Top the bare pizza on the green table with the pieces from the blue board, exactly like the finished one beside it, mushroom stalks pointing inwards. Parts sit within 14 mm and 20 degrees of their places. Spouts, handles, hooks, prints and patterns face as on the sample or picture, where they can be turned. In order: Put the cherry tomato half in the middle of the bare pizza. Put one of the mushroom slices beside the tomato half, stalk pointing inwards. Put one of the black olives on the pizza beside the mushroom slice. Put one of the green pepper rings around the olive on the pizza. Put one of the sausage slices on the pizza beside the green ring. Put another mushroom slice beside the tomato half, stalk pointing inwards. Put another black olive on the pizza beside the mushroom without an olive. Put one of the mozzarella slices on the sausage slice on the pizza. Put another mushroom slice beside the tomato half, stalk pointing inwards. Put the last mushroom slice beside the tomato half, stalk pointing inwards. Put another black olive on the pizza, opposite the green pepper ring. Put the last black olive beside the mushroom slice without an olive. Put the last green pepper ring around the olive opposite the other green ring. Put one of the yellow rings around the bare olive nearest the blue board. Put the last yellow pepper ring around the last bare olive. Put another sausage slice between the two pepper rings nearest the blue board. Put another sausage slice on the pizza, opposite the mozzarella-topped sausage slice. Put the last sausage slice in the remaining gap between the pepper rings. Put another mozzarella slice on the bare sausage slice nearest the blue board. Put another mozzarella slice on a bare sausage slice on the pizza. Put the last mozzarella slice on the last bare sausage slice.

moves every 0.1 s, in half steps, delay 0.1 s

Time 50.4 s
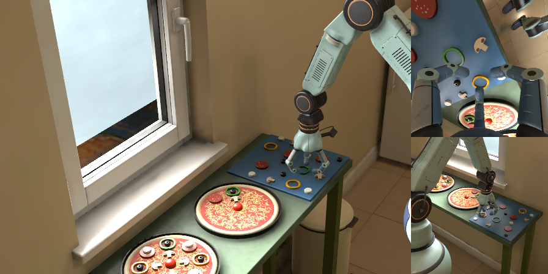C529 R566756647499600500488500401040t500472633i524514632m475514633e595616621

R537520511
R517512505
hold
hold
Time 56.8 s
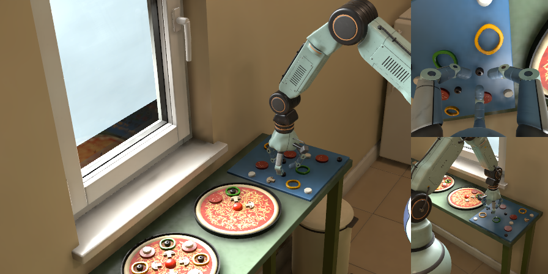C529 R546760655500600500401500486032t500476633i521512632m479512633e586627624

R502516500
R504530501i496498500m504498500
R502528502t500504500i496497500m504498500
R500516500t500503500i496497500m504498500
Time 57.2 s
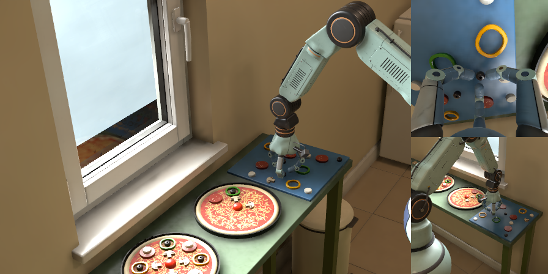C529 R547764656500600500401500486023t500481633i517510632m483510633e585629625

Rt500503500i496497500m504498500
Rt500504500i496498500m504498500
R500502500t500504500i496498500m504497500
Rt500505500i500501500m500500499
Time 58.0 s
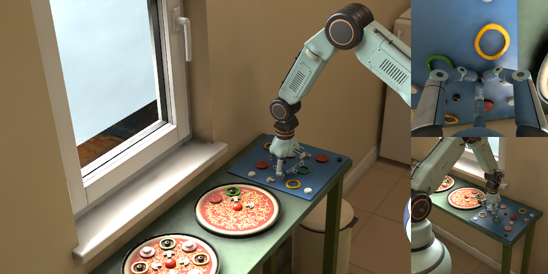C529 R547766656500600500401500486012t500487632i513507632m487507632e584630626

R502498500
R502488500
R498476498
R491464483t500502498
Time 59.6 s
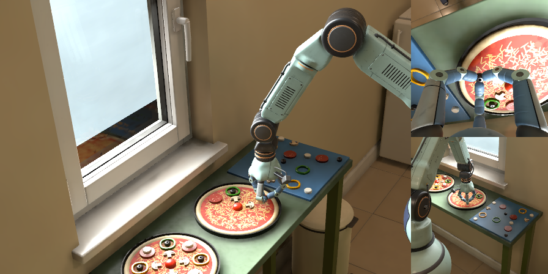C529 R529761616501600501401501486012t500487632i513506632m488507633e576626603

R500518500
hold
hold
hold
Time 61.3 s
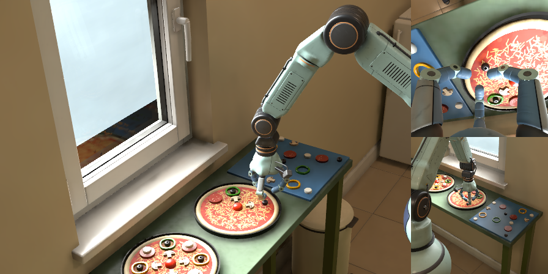C529 R530757622500600500401500485034t500475633i521512633m478512633e578624606

R528494617500494500500
R529498621500494500500
R529500621500494500500
R529500621502494500500
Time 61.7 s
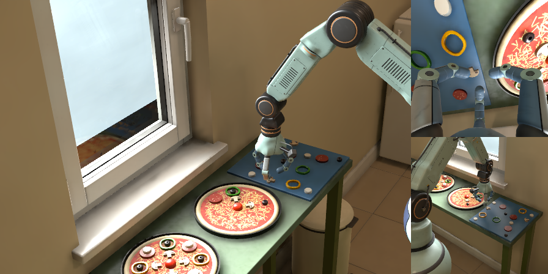C529 R535756646500600499402500481037t500473632i523513633m477513633e583626618

R528500619502494500500
R528500617502494500500
R528500619502494500500
R528500619502494500500
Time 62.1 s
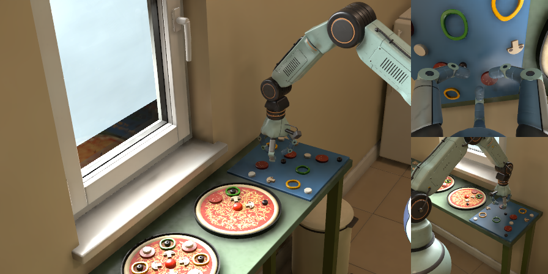C529 R541756672500600499403500476037t500473632i523513633m477513633e587631631

R529500621502494500500
R526502615502494500500
R524510603502494500500
R521518588
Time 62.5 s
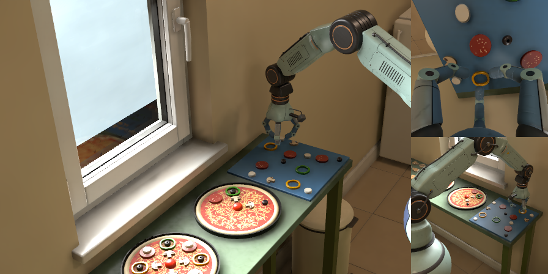C529 R547756698500600500404500472037t500473632i523513633m477513633e591642643

R515520560500496500500
R509518535
R503512516
hold
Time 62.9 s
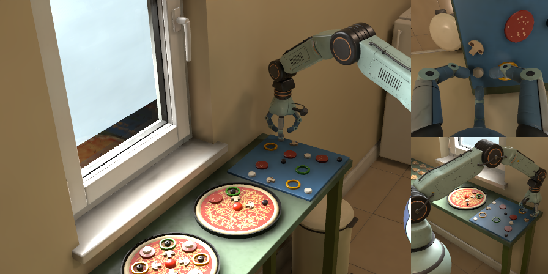C529 R551760712500600499405500469037t500473632i523513633m477513633e594653651

hold
hold
R500500500
hold
R500510502t500506500i496497500m505497500
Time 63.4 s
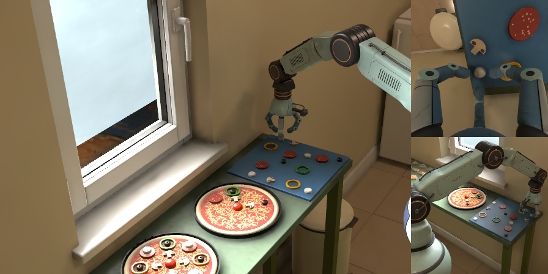C529 R551760712500600500405500469037t500473632i523513633m477513633e594653651

R500526502
R498530502i496498500
R498522502t500503500i495498500m505497499
R500512500t500502500i496498500m505497500
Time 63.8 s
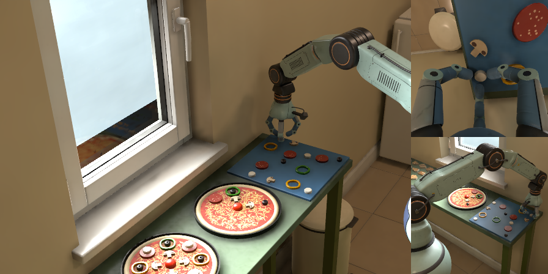C529 R551764713500600499405500469028t500478632i520511633m481511633e593657652

R500504500t500503500i496497500
Rt500503500i496497500m504498500
Rt500504500i500500499m500501500
Rt500504500i500501499
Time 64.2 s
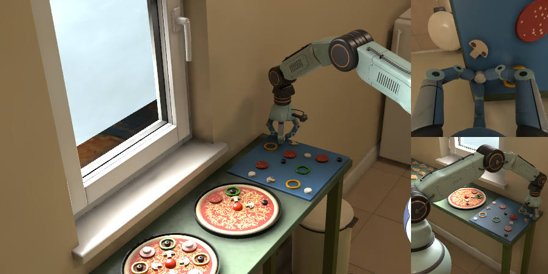C529 R551766713500600500405500469020t500481632i516509633m485508633e593658652

Rt500504500
Rt500499500i498499500m502499499
Rt500501499i495497498m505496497
Rt500501498i494496497m506496496
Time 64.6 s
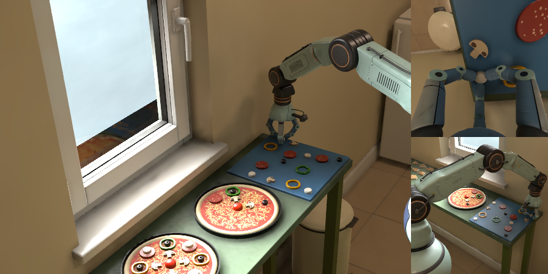C529 R551766713500600500405500469019t500485633i517510632m485509633e593658652

R500494500i496498498m504497498
R500482500m504498498
R496470491502502500500t500502499i497499499m503499499
R487462474
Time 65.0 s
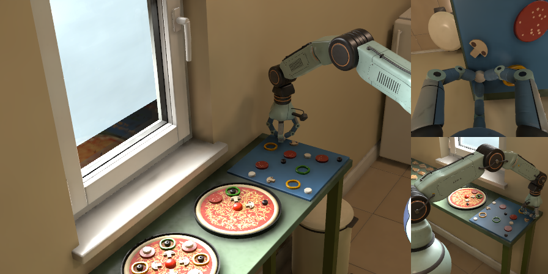C529 R551764713500600500405500469017t500483632i515509632m486508632e593656652

R472462448500504500500
R459470420498508500500
R447482402500510500500
R442492399500510500500
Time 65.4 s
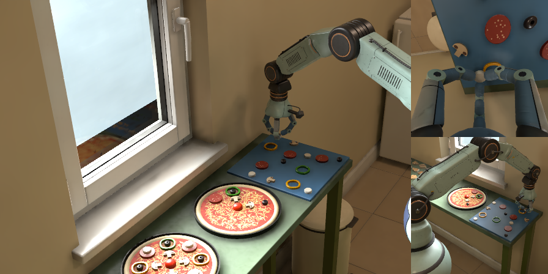C529 R545757702500600500404500473017t500484632i515509633m486508633e591646645

R440498397498510500500i498498498m503498498
R440500399498510500500
R441500401500512500500
R437500402500512500500
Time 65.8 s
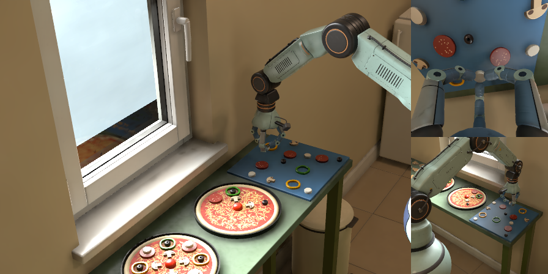C529 R533755680500600500402500480017t500483632i516509633m486508633e584639634

R435500404498510500500
R434502407498510500500
R431502405498510500500
R432500409498510500500
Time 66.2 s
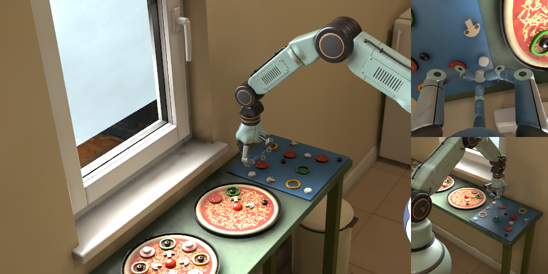C529 R519756659500600501401501488017t500483632i516509632m486508633e576639623

R428498408500510502500
R428500410500510502500
R431502415498510500500
R435502423498510500500
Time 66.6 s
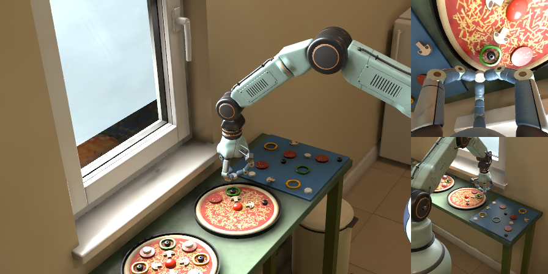C529 R504756639500600501400500496018t500483632i516509633m486508633e569642613

R448508441
R466516462500504502500
R482522481t500502498i497497498m502498499
R493526493
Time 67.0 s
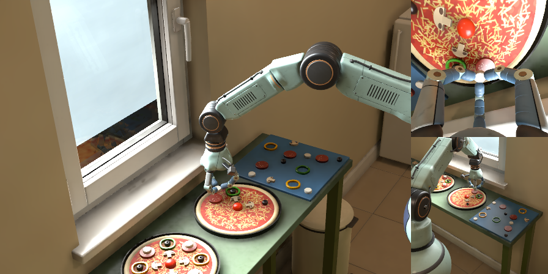C529 R492757626500600500400500501018t500483632i516509633m486508633e564649606

R498522498
R500516500
R500508502
hold
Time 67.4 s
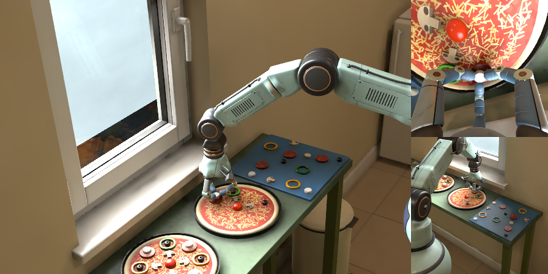C529 R491762625500600500400500502018t500483632i516508632m486508633e562653606

R500502500
hold
hold
R500496500t500501499i499499499m501499499
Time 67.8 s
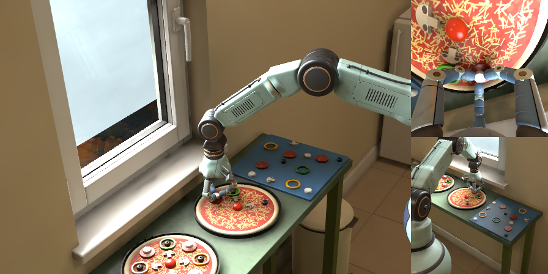C529 R491762625500600500400500502018t500483632i516507632m486507633e562653606

R500490500t500500501i499500500m501500500
R500476500t500498500i502501500m498501500
R502462502t500495500i504502500m496502500
R508462509500498500500t500489500i509506500m490506500
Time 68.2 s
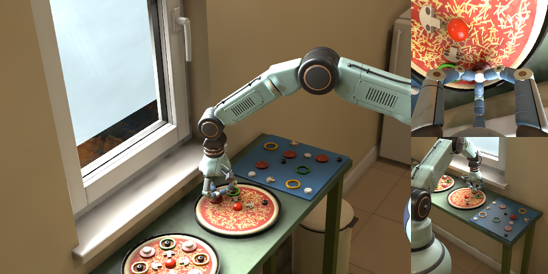C529 R491760625500600500400500502018t500483632i516508632m485507633e563651606

R518472519500496498500m491506500
R536484540500490498500
R555490563500486500500i502502500
R570506578500482500500
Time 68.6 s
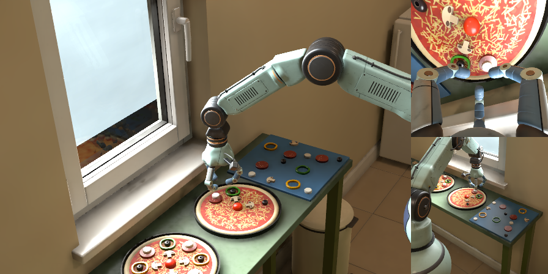C529 R496753630500600500400500498038t500472632i524513632m476513633e566645608

R578516591500478500500i500501500
R581514593500478500500
R581506593500478498500
R583500594502478498500
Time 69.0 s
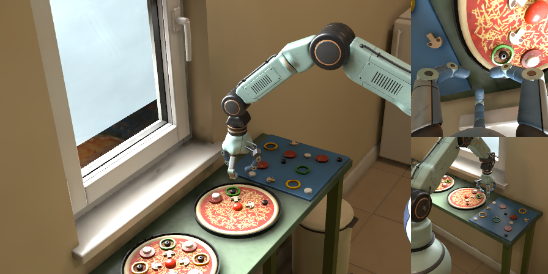C529 R511756648499600500401499483040t500472632i525514632m475514633e573639618

R582500592502478498500
R581500593500478500500
R579500593500478500500
R581500593502478498500
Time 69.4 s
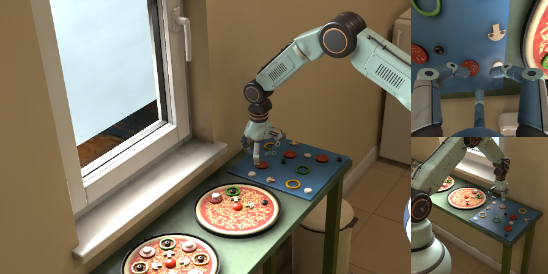C529 R529756668500600500406500466040t500472632i525514632m475514633e582636628

R582500592502478498500
R580500591500478500500
R581502593500478500500
R572510582502480500500
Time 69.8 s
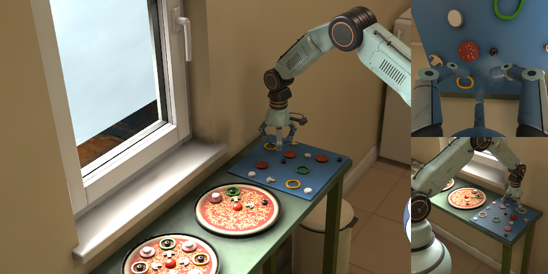C529 R547756689500600500413500451040t500472632i525514632m475514633e591636639

R559518566502484498500
R541520547502488498500
R526518528
R510510512502498500500
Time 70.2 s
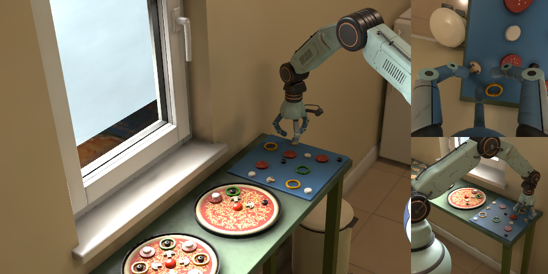C529 R560759703500600500419500441040t500472632i525514632m475514633e597641647

R503504504
R500500500500500500500
hold
R500504500t500505500i496498500m505498500
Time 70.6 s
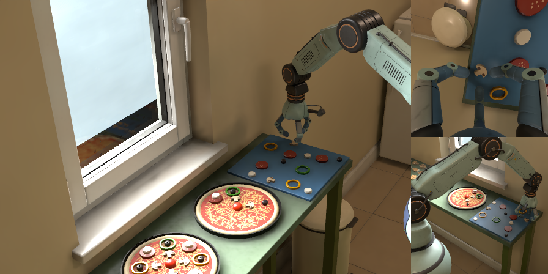C529 R561760705500600500420500440040t500472632i525514632m475514633e597642648

R500518498500502500500
R502532498t500505500i496498500m505497500
R500528500500502500500t500503500i496498500m505497500
R500516500t500502500i496497500m505497500
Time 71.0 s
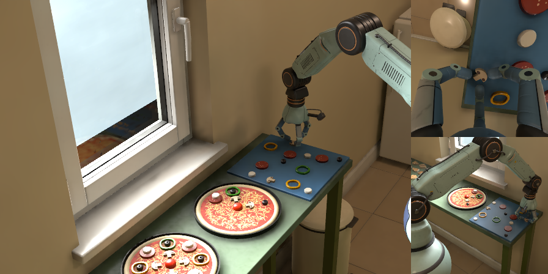C529 R561764705500600500419500441031t500477632i521512632m480512633e597644649

R500506500t500503500i496497500m505497500
R500502500t500503500i496497500m505497500
Rt500504500i496498500m505497500
Rt500504500i498499500m505497499
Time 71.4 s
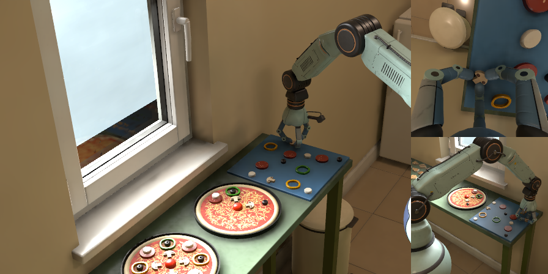C529 R561766705500600500419500441021t500480632i517509633m485508633e596646650

Rt500504500i500501500m500500499
Rt500504500
Rt500504500m500501499
Rt500504500
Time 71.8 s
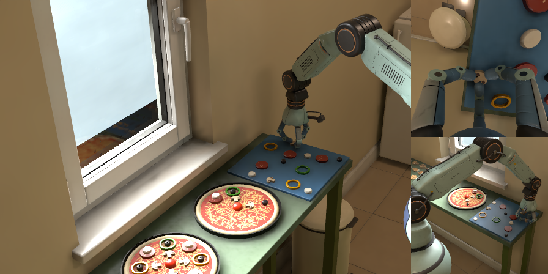C529 R561766705500600500419500441018t500485633i517509633m486508633e596646650

Rt500500499i497498498m503499499
Rt500501498i494496496m505497497
hold
Rt500502498m505498497
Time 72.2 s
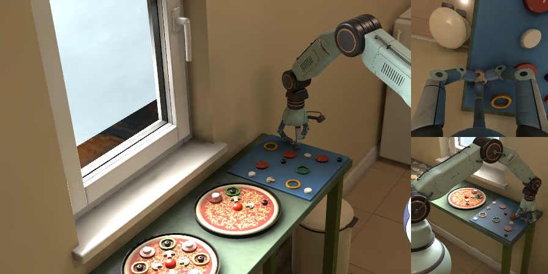C529 R561766705500600500419500441016t500486632i516509632m486506632e596646650

Ri495497498
Rm506499497
hold
R500500500
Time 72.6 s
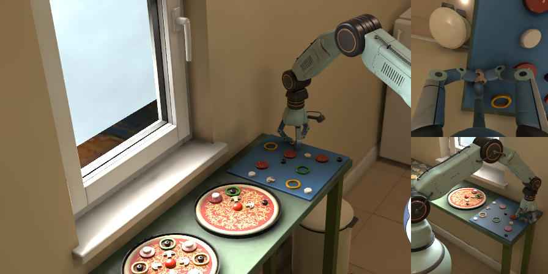C529 R561766705500600500419500441015t500486632i516509632m486506632e596646650

R500488500
R499476496
R490466481
R480462459500498500500
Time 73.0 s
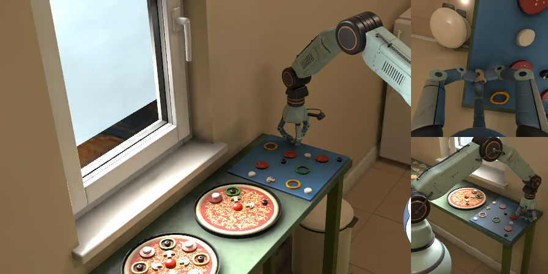C529 R561762704500600500419500441015t500486632i516509632m487506632e597644649

R462466428500496500500
R447474402500496500500
R443486391500494500500
R442496389498494500500
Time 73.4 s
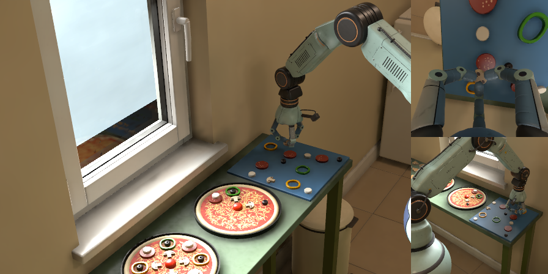C529 R552756687500600501421501439015t500486632i516509632m487506632e593634640

R442500389498496500500
R440500389498496500500
R442500389498494500500
R443500391498494500500
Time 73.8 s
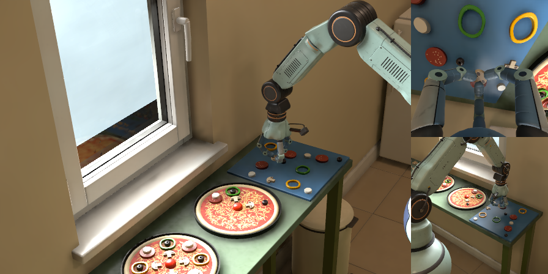C529 R540756663500600500423500436015t500486632i516509632m487506632e586629628

R442500389500494500500t500502499i495497497m506500497
R443500391500494500500
R442500389498496500500
R442500389498496500500
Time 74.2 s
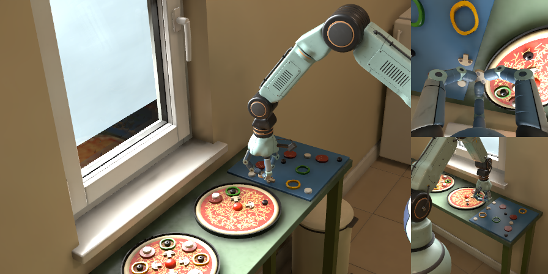C529 R527755639500600501426501433015t500486632i516508632m487507632e580627615

R443502391498494500500
R443502393498494500500
R449502400
R455502413500496502500
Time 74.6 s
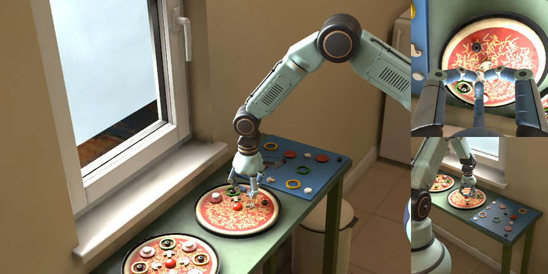C529 R515756615501600500428501430015t500486632i516508632m487507632e573629603

R468512437
R480522461498498500500
R491532483
R497534496
